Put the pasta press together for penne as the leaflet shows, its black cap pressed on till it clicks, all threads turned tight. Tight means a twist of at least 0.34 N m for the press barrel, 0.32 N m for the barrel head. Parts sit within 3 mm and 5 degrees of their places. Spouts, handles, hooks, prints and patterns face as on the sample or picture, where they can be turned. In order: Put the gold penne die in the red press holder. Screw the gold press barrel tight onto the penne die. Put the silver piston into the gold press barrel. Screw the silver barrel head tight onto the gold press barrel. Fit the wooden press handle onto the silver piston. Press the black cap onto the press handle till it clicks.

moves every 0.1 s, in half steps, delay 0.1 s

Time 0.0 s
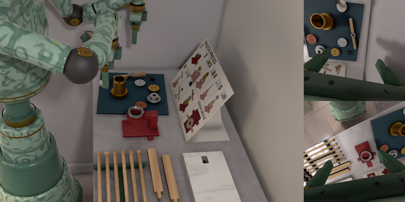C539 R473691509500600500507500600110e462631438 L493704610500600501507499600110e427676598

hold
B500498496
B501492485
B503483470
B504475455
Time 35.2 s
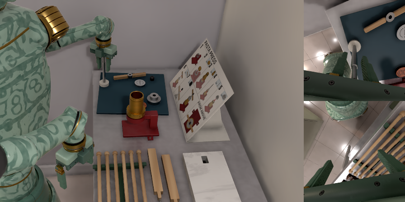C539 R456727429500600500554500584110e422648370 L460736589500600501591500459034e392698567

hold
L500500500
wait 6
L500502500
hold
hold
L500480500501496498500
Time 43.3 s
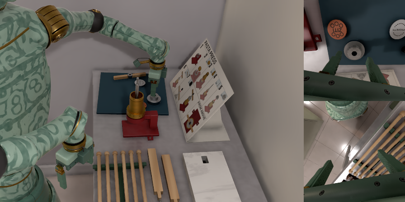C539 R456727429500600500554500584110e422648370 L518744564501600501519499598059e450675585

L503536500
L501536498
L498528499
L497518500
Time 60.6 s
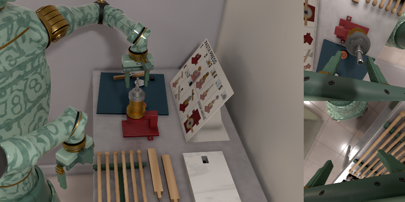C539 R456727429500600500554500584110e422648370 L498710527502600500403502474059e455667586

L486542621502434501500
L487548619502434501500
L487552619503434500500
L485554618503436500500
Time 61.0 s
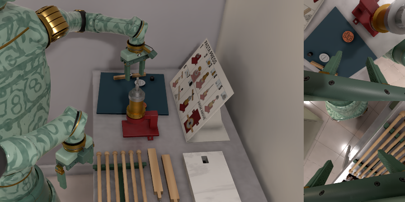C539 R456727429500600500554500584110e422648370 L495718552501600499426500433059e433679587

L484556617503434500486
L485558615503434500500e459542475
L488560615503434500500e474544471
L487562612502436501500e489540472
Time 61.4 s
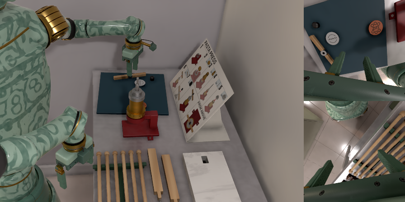C539 R456727429500600500554500584110e422648370 L492729577501600500464501407045e420687583

L486560607500436500500
L488558598501434498500
L491550580503442500500
L495540558503456500500
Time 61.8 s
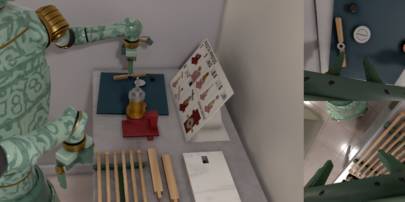C539 R456727429500600500554500584110e422648370 L490741599501600500510500400045e420694579

L498526533503472500500
hold
hold
hold
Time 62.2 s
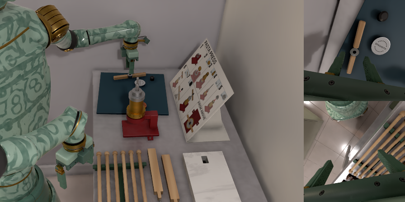C539 R456727429500600500554500584110e422648370 L489747607501600500532500405045e422695578

hold
L502508501
L503518502
L502528501501500498500
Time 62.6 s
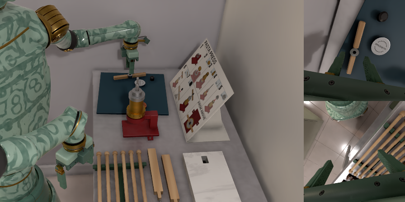C539 R456727429500600500554500584110e422648370 L489748607501600501531501405045e422695577

L499532502
L499530502500502500500
L500526500500502500500e505514489
L500518500e503512490
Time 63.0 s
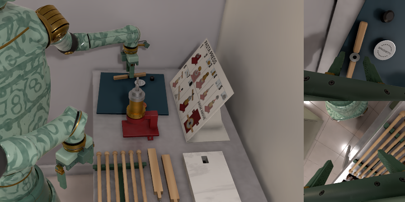C539 R456727429500600500554500584110e422648370 L489754607501600501531501405045e423698576

L498510499
L500502500
hold
hold
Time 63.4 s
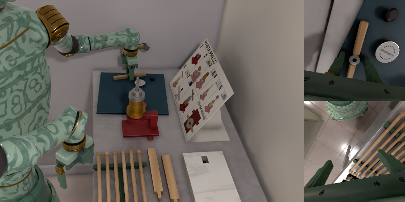C539 R456727429500600500554500584110e422648370 L489757607501600501531501405045e423699574

L500500500500500500460
L500500500500500500460
L500498500500500500470
hold
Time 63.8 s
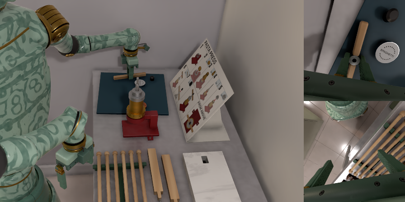C539 R456727429500600500554500584110e422648370 L490757607501600501531501405023e424699574

hold
L497500500
hold
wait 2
L501480488
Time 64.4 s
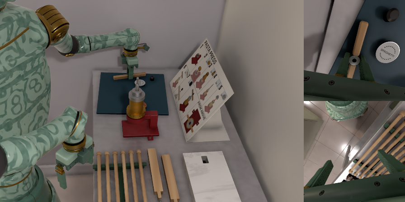C539 R456727429500600500554500584110e422648370 L489757607501600501531501405023e423699574

L502460477
L506436455
L507422436
L510412423500494500500
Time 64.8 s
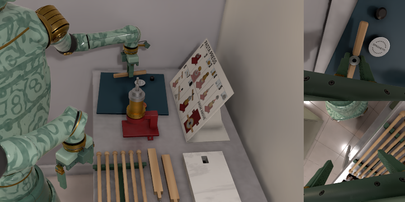C539 R456727429500600500554500584110e422648370 L490749602502600502531501405023e421697576

L509412417499484502500
L510412413497470500500
L510412413497458500500
L509414410497452500500e524426542
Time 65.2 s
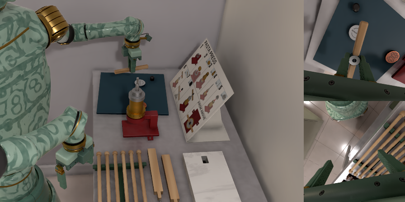C539 R456727429500600500554500584110e422648370 L492732586502600502541501409023e419688583

L510416408497450500500e538434533
L511418407497450500500e549444524
L510418405497450500500e559448518
L510420405497450500500e569450511
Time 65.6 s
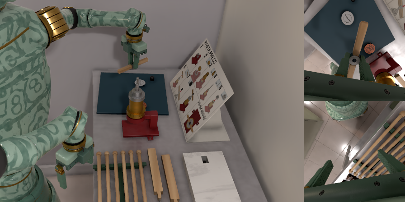C539 R456727429500600500554500584110e422648370 L494714567502600502569500428023e426674590

L511422404497450500500e578448505
L512424402497450500500e586446498
L512428399499450502500e593442491
L511432397499450502500e599444481
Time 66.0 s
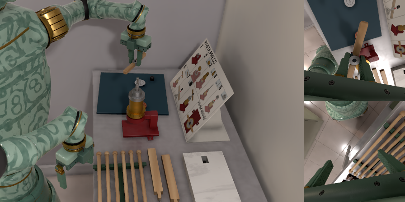C539 R456727429500600500554500584110e422648370 L496699547502600501590499457023e441664591

L513440395498450499500e601446467
L512462402498450499500e589452464
L510488415497452500500e570458465
L506512445497460500500e541476475
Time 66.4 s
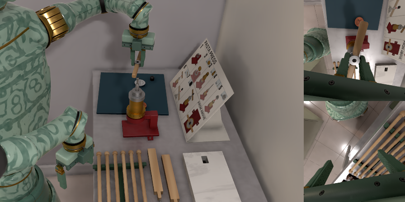C539 R456727429500600500554500584110e422648370 L498687526502600502600499491023e461652585

L503526472498470499500
L502520491498484499500
hold
hold
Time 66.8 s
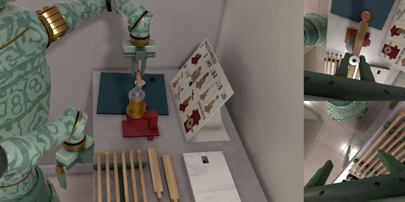C539 R456727429500600500554500584110e422648370 L499691518501600501599499512023e467649582

hold
L498506499
L497514498
L498526499
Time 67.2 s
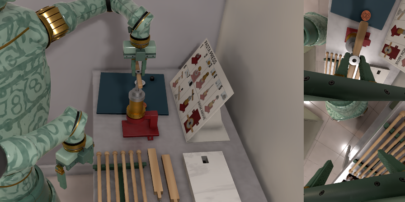C539 R456727429500600500554500584110e422648370 L499692518501600501599499512023e466649582

L498534499
L498536499
L500530500498500499500
L500520500
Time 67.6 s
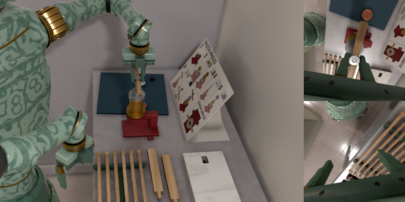C539 R456727429500600500554500584110e422648370 L499699518501600501599499512023e466650582

L500512500
L498506499
hold
hold
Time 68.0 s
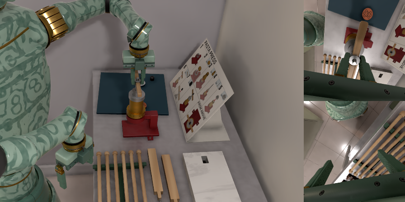C539 R456727429501600500554500584110e422648370 L498701518502600500599498512023e466651583

hold
L500504500499500502522
hold
L500504500500500500500
hold
